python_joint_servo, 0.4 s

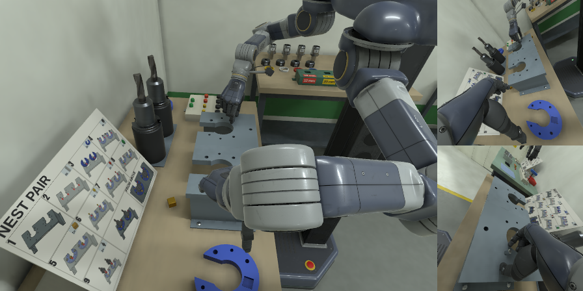R joints 57 65 -107 122 60 -51 -2, 339 -49 145, 2 2 -100, 34 94 3, 27, tips 15 16 124, 15 71 125, 7 44 74, -10 41 65, -21 38 58. L joints 90 75 -63 74 107 -109 -80, 351 481 285, 0 0 -100, -34 94 0, 96, tips 15 12 123, 21 -106 124, 4 -106 125, -13 -107 122, -28 -104 102. Torso joints 623. Base. Camera 379 738 656, 1 -77 -64, -100 -5 3
right.servo_j([1.003, 1.132, -1.872, 2.122, 1.053, -0.886, -0.040])
right.gripper.move(0.027)
right.move_thumb(0.015, 0.016, 0.124)
right.move_index(0.015, 0.071, 0.125)
right.move_middle(0.007, 0.044, 0.074)
right.move_ring(-0.010, 0.041, 0.065)
right.move_little(-0.021, 0.038, 0.058)
left.servo_j([1.570, 1.317, -1.099, 1.295, 1.862, -1.894, -1.390])
left.gripper.move(0.096)
left.move_thumb(0.015, 0.012, 0.123)
left.move_index(0.021, -0.106, 0.124)
left.move_middle(0.004, -0.106, 0.125)
left.move_ring(-0.013, -0.107, 0.122)
left.move_little(-0.028, -0.104, 0.102)
torso.move(0.623)
base.move(0.000, 0.000, 0.000)

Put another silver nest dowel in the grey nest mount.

right.servo_j([1.070, 1.218, -1.782, 2.131, 1.231, -0.911, -0.135])
right.gripper.move(0.020)
right.move_thumb(0.015, 0.023, 0.124)
right.move_ring(-0.010, 0.040, 0.066)
right.move_little(-0.021, 0.038, 0.059)
left.servo_j([1.571, 1.317, -1.099, 1.297, 1.863, -1.894, -1.388])
